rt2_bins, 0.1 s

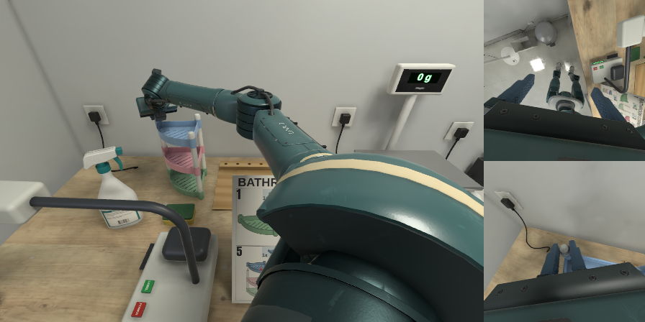R 703 -537 267, 66 -39 -64, -52 -85 -1, 20. L 399 109 517, 0 0 -100, 0 -100 0, 110. Base. Head -58 34. Camera 71 -72 569, 43 -70 -56, -85 -52 0

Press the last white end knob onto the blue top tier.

0 128 128 128 128 128 128 255 128 128 128 128 128 128 0 128 128 128 128 128
